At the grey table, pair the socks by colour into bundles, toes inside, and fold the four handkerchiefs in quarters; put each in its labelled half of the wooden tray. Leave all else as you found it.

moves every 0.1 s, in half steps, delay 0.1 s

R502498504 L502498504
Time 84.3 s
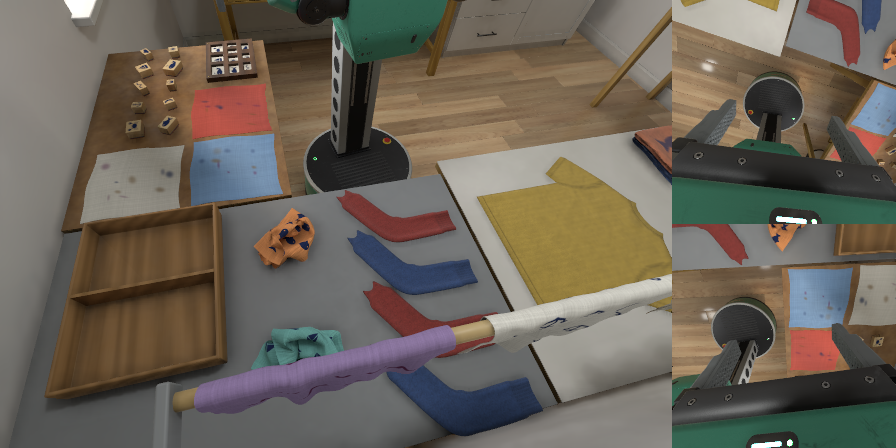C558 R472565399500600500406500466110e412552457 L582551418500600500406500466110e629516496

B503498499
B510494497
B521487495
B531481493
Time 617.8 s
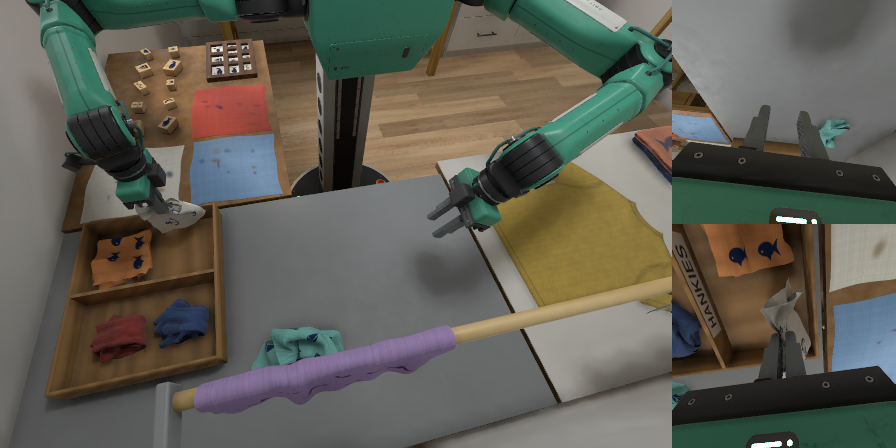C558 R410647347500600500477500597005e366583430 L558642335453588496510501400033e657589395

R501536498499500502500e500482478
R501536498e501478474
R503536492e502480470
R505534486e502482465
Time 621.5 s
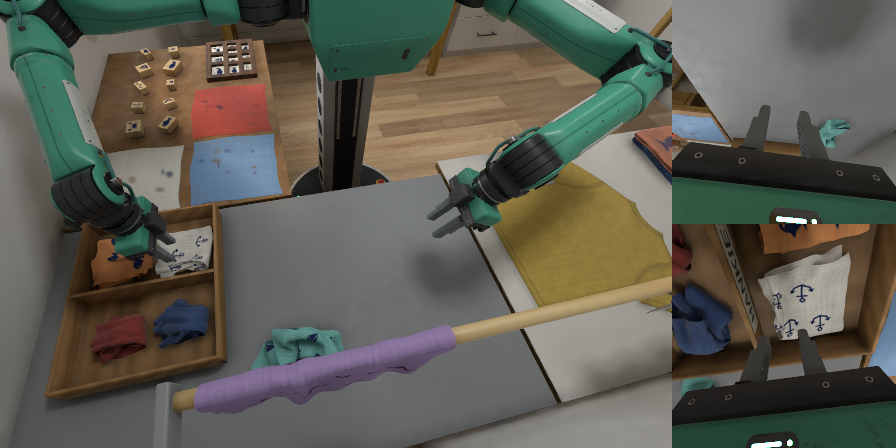C558 R417655327518598505477500597033e369575406 L558642335453588496510501400033e657589395

R526452508504500483500
R518470505502500489500e499490497
R508488503
hold
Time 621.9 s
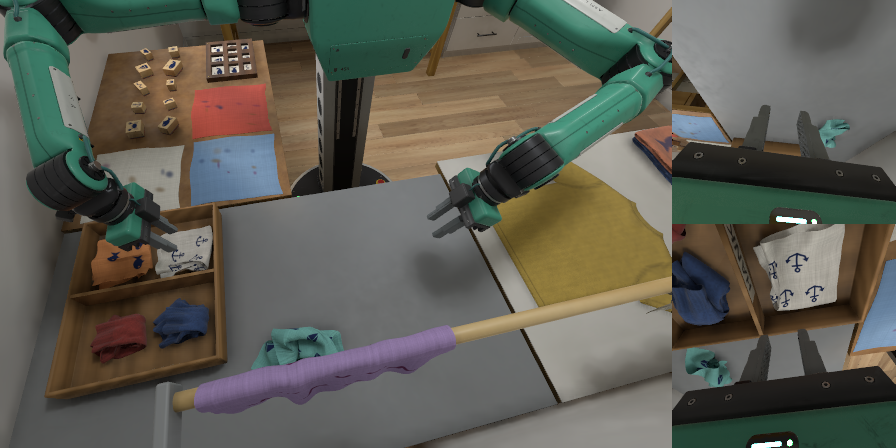C558 R422646328530595507477500597033e369574408 L558642335453588496510501400033e657589395

hold
R517466490498500499500 L492472494497494498500
R534432479496500495503 L484446489494490498503
R541418475496500495500 L480438484496488499500
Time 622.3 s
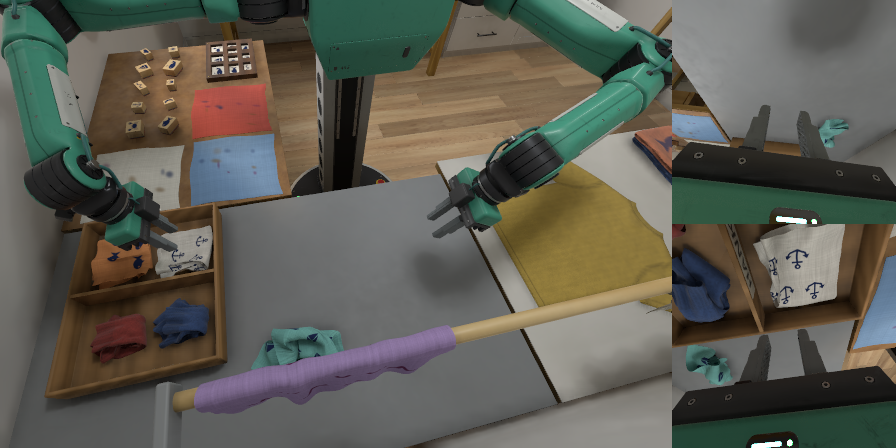C558 R424643327530595507477500597033e369573408 L557640335453588494512500401033e657588394

R543420473496500495500 L479438481496488499500
R542424471495500494500 L478438480494490498500
R540426470495500494500 L479438478495492497500
R542426468496500495500 L480436476495494497500
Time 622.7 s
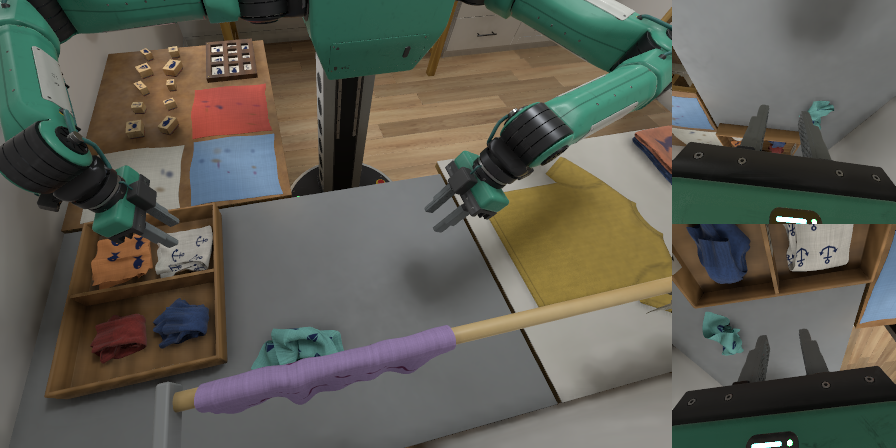C558 R433626321535594504477505597036e371571402 L552626330455588487520496402036e653581390

R543426466496500495500 L477436477494494498500
R544426465493498495500 L477436474494496498500
R544428465493500495500 L476432471494498498500
R542428463493500495500 L473428472492498497500
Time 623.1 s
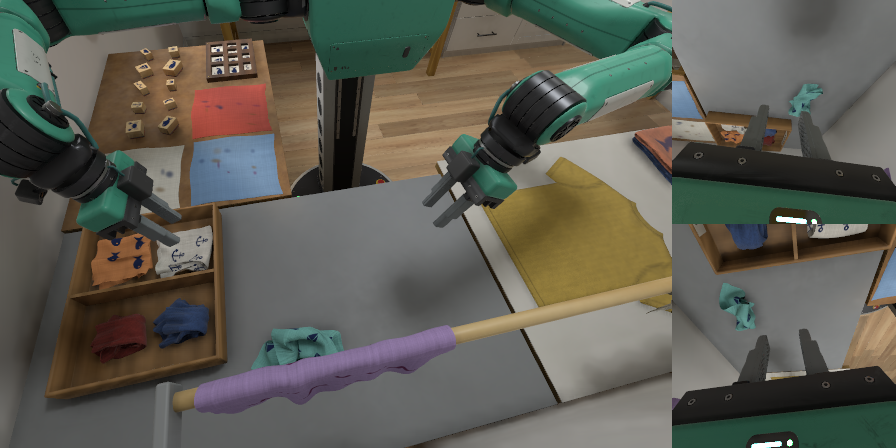C558 R442610313538592501476509597036e374567394 L547613324458589482524492403036e648573385

R542426461493500495500 L473426469492498497500
R546426458493500495500 L473426465492500497500
R547428457493500495500 L473426462492500497500
R545430456493500495500e535462453 L474428460493500495500e449452479
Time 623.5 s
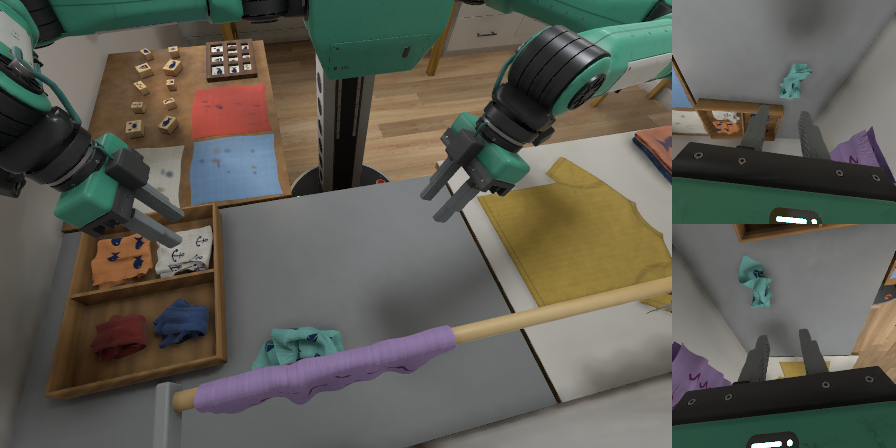C558 R451594304541591497477514596036e380562384 L541597316460589477524486404036e639564379

R544434453491500496500e538464451 L472432459492500497500
R541438451491500496500e541470451 L472436456492500497500
R542446449492500497500 L472440452492502497500
R540452445491500496500 L473448447491500499500
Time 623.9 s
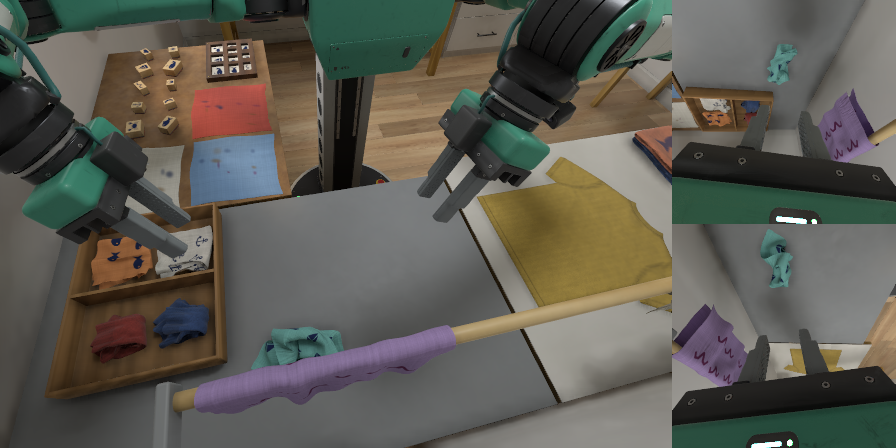C558 R461580293545589492477520595036e388554374 L535582306463589472524480405036e628554375

R540456442489500498500 L474454443489500498500
R540460438487500498500 L472456435488500496500
R540464435487500498500 L472460425487500498500
R538472431489500498500e559482453 L477468421487500498500
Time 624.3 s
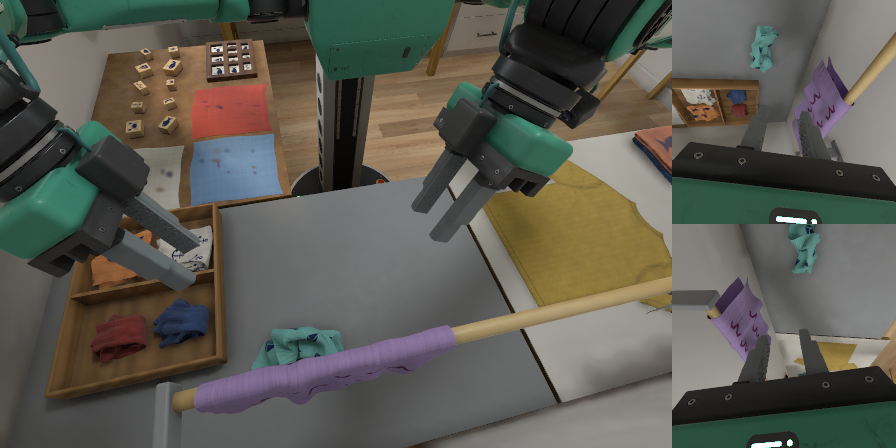C558 R469571281546588487477526594036e398549365 L529572294464588468523474406036e614548371

R534482429489500498500e562484453 L485480419489498498500
R532506429e563496454 L498508421
R525526435e562506455 L504530430497500501500
R514522461 L507526458
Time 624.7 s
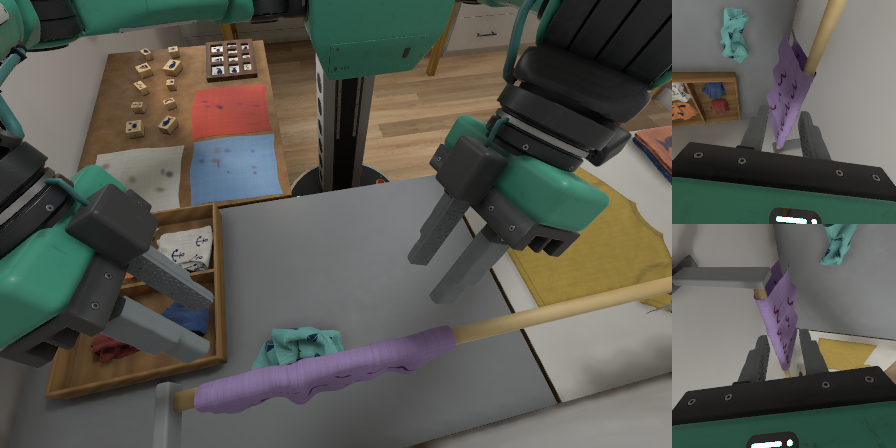C558 R478568263548585481478534592036e411546355 L525567273466586461522467408036e596547368

hold
R500494507
hold
hold
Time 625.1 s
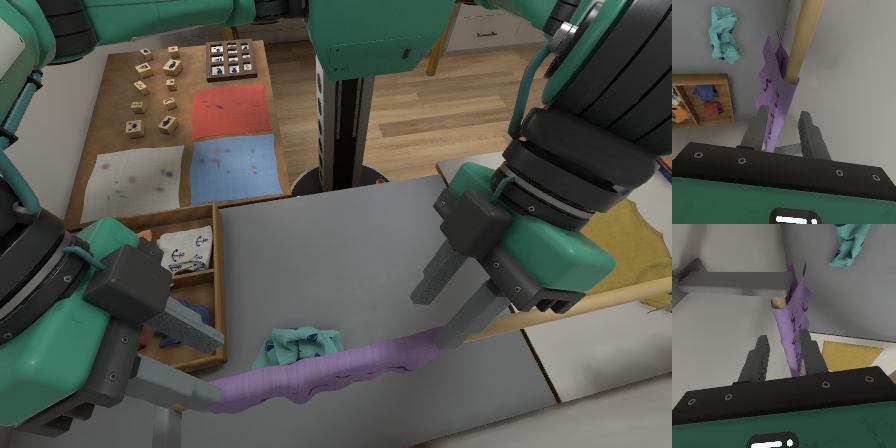C558 R480571258548585480478533592036e415547352 L526571267466585461522467408036e591549367

hold
R503502499 L503502499
L504500501
R502498504 L505498503
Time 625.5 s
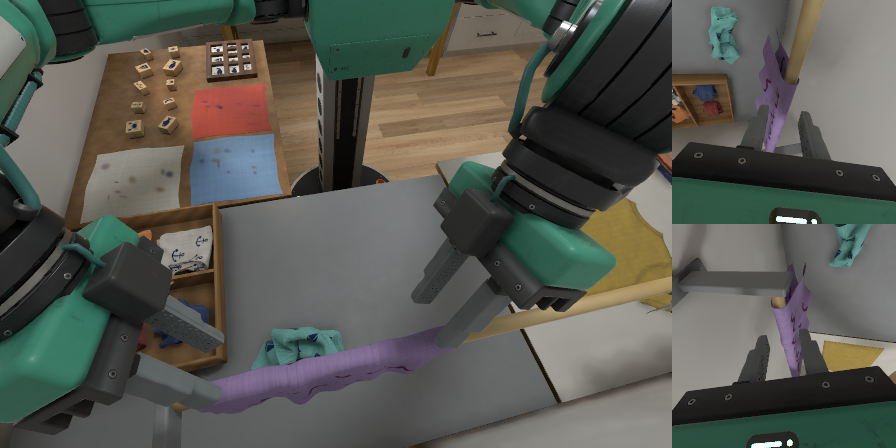C558 R480571258548585480478534592036e415547352 L526571267466585460522467408036e591549367

hold
hold
hold
R503510499 L503512499
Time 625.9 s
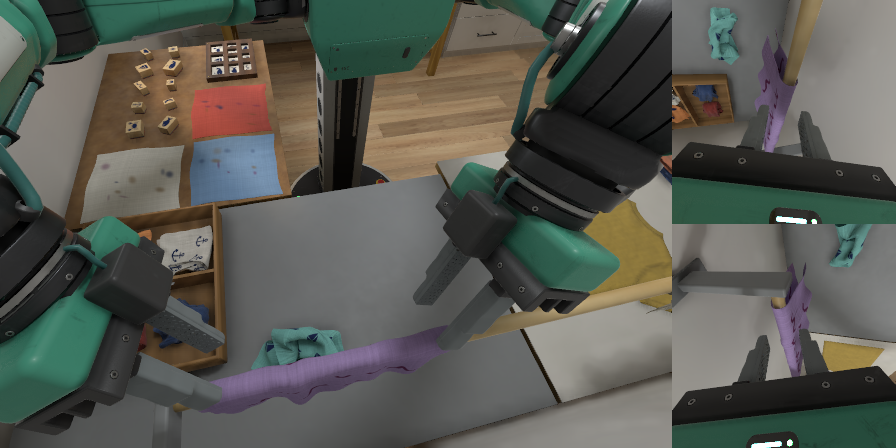C558 R480571258548585480478534591036e415547352 L526571267466585460522467408036e591549367

R503522495 L505524496
R505528493 L505530493
R505528493 L505530493
R505526493 L505528493
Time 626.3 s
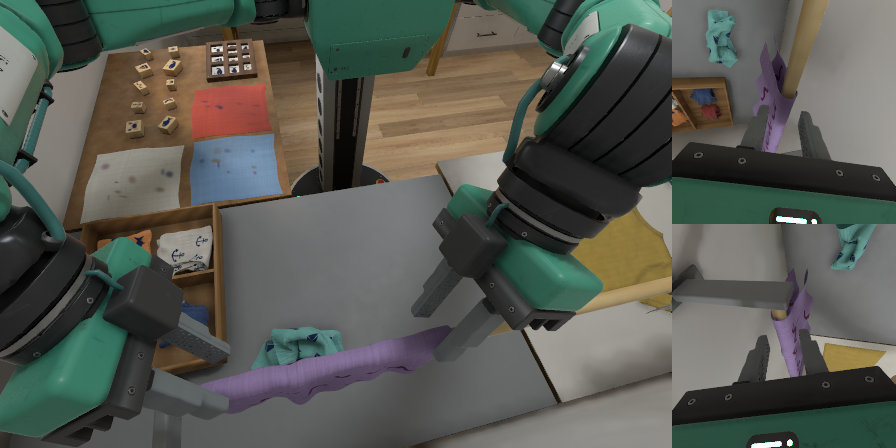C558 R481576256548585480478534592036e416549351 L527577265466585461522467408036e590551366

R503524495 L506524495
R503514499 L503514499
hold
hold
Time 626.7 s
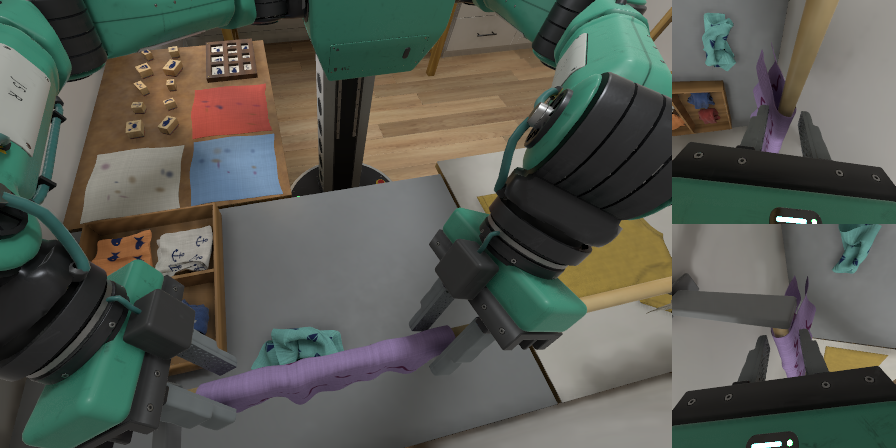C558 R481581254548585480478534592036e416551350 L527581263466585461522467408036e590554366

hold
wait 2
R502496504
R501494506 L502496508
L502494508
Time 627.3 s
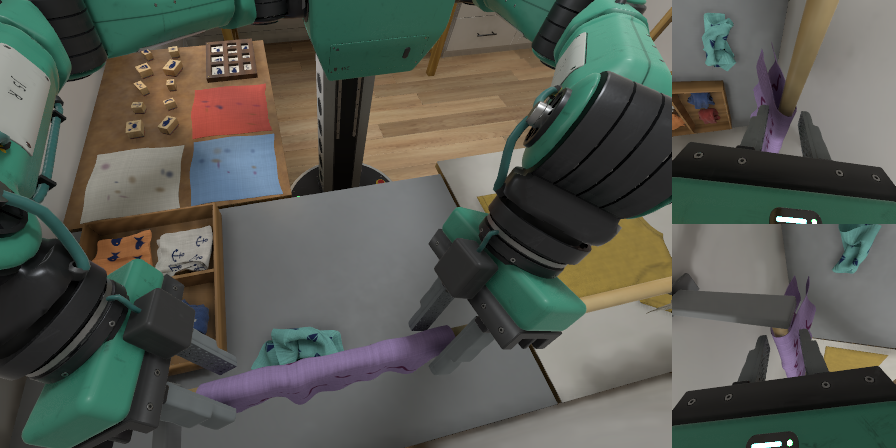C558 R481581255548585480478534592036e416551350 L527581263466585460522467408036e590554366

hold
hold
R502498504
R502498504500500500496 L502498504500500500496
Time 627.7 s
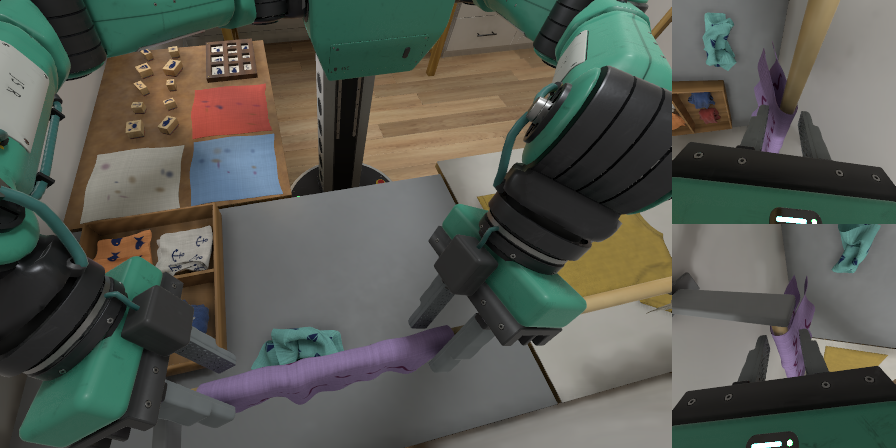C558 R481581255548585480478534592036e416551350 L527581264466585460522466408036e590554366

hold
R502496504499500502496 L503498507500500500496
R502496504499500502496
hold
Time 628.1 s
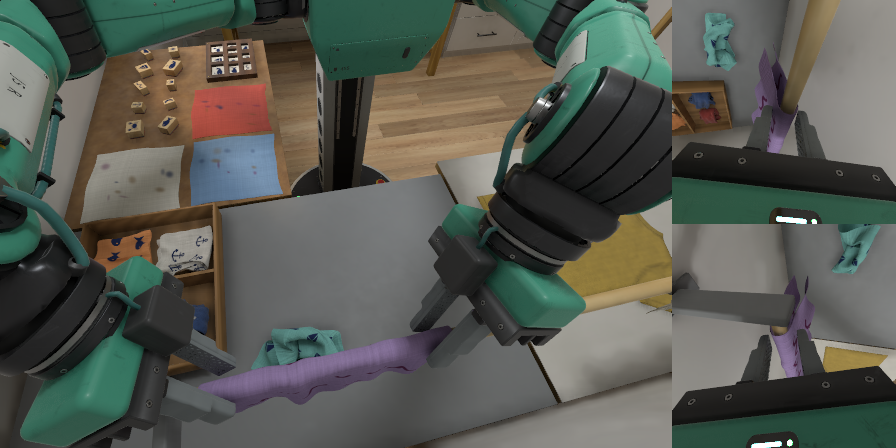C558 R481581255548585480478534591031e416551350 L527581264466585461522467408028e590554366

hold
R502498504500500500496 L502498504500500500496
hold
R502498504500500500496 L502498504499500502496
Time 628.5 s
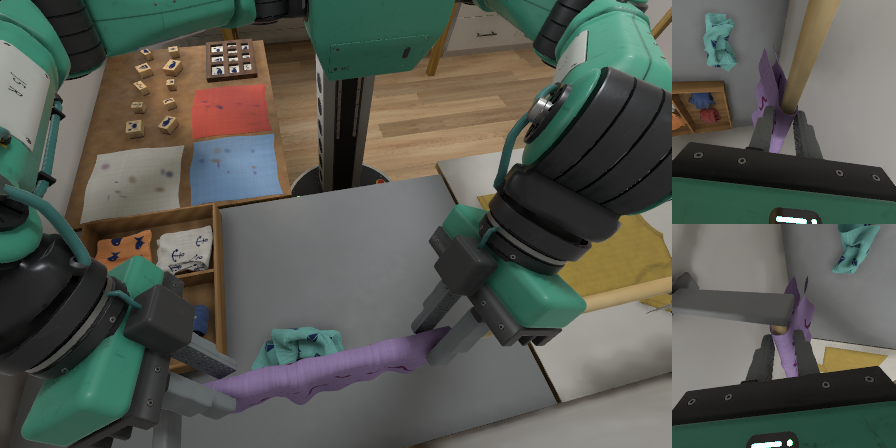C558 R481581255548585480478534591024e416551350 L527581264466585461522467408024e590554366

hold
R502498504500500500497 L501498506500500500497
hold
L501498506
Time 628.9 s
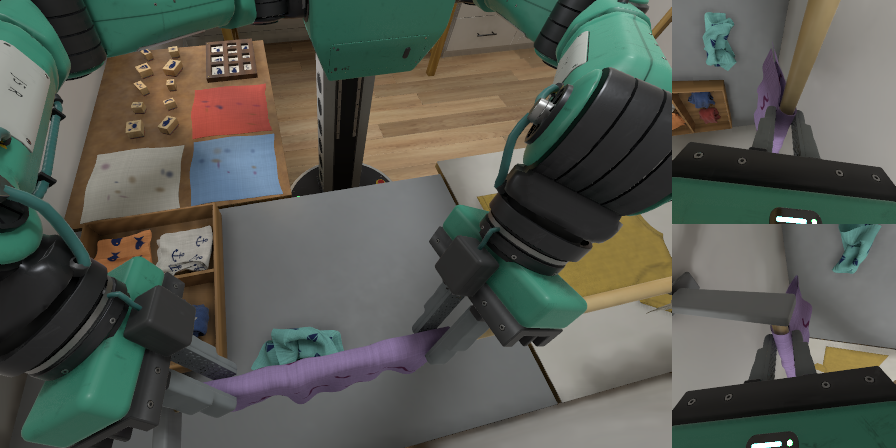C558 R481581255548585480478534591019e416551350 L527581264466585461522467408020e590554366

R502498504500500500496 L503498507500500500496
hold
hold
L501498506
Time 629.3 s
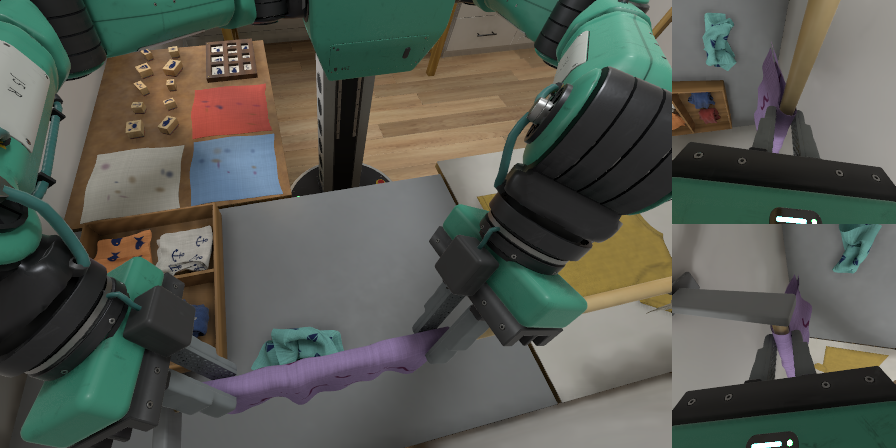C558 R481581255548585480478534591019e416551350 L527581264466585460522467408019e591554366

hold
hold
hold
hold
hold
